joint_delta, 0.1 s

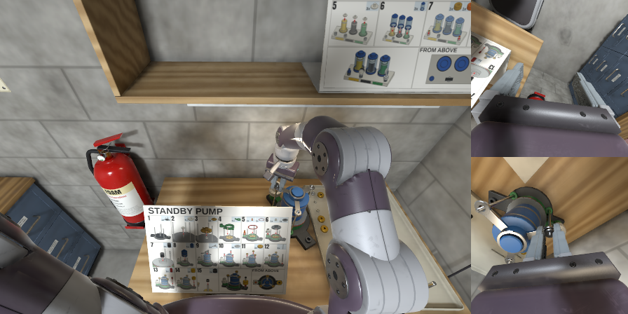R joints -6 23 21 85 1 50 34, 490 -142 180, 1 1 -100, 48 88 1, 18. L joints 69 -11 25 134 0 32 -52, 136 387 178, 0 -1 -100, -30 95 -1, 94. Torso joints 768. Base. Camera 24 2 769, 72 1 -69, 1 -100 0

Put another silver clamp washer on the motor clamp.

R500501500500500500500512 B500500500
